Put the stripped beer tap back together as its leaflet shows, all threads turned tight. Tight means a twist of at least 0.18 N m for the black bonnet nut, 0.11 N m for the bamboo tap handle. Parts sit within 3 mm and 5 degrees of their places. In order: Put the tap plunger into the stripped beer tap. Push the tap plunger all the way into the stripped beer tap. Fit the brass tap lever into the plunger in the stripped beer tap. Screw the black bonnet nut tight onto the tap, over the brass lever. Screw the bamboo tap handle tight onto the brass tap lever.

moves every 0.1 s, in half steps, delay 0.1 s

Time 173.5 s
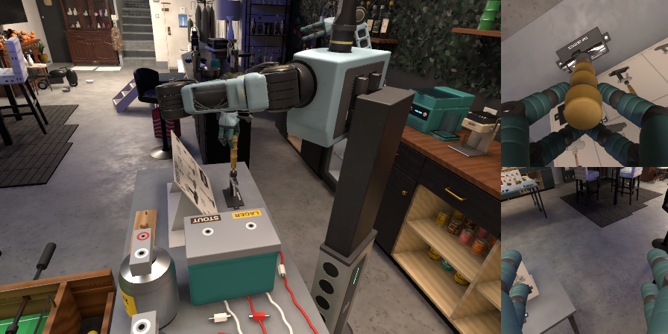C530 R561525601410535525529507596112t519434631i519566631m481566631r481434631e633573561 L484618508500600500453500412020t519517630i519481631m481496626r481506627e453556439

L520498514500648500500e503484525
L524498508500648500500
L527500503500648500500
L527500498500650500500
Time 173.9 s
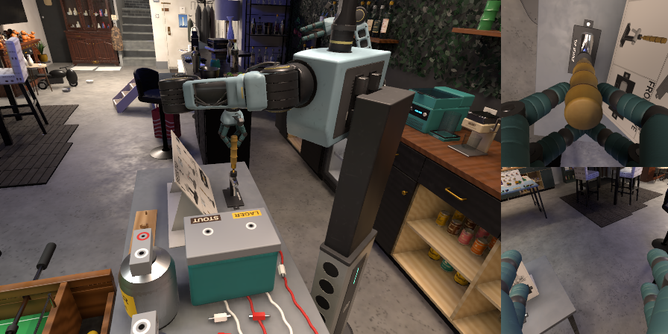C530 R561525601410535525529507596112t519434631i519566631m481566631r481434631e633573560 L487618511500600500402500480020t519517630i519481631m481496626r481506627e454554442

L523500493500624500500
L516498492500576500500
L508498493
hold
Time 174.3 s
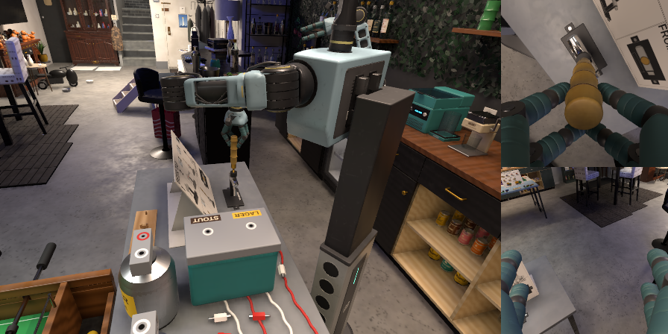C530 R561525601410535525529507596112t519434631i519566631m481566631r481434631e633573560 L490618511500600500406500534020t519517630i519481631m481496626r481506627e454554444

hold
hold
L505498492500522500500
L509500490500544500500e498490501
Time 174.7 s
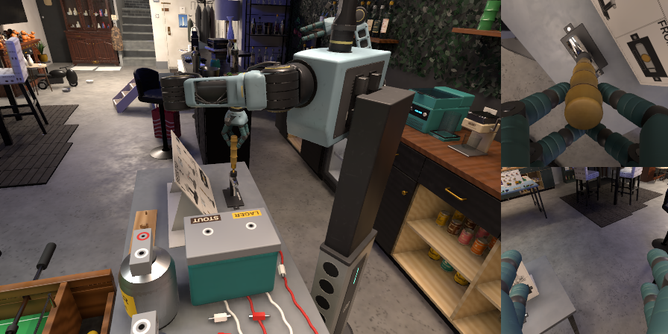C530 R561525601410535525529507596112t519434631i519566631m481566631r481434631e633573561 L490618511500600500407500538020t519517630i519481631m481496626r481506627e454554444

L511500489500560500500
L510498488500564500500
L510498488500566500500
L510500486500568500500
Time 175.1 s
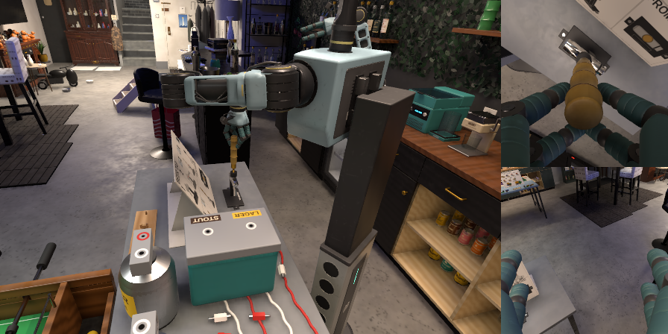C530 R562525601410535525529507596112t519434631i519566631m481566631r481434631e633573561 L491618510500600500427500569020t519517630i519481631m481496626r481506627e454552444

L509500484500568500500
L507498485500568500500
L506498483500568500500
L504500483500564500500
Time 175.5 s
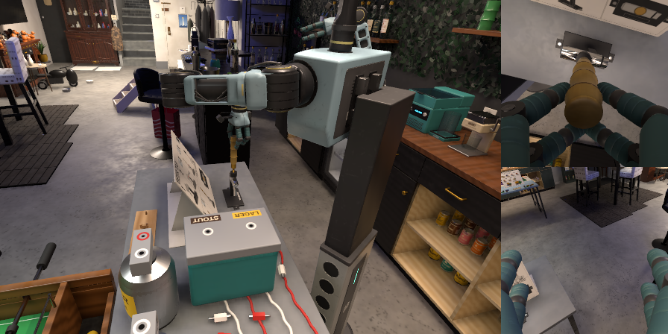C530 R562525601410535525529507596112t519434631i519566631m481566631r481434631e633573561 L493618509500600500460500592019t519517630i519481631m481496626r481506627e454552443

L501500485500546500500
hold
hold
L495500493
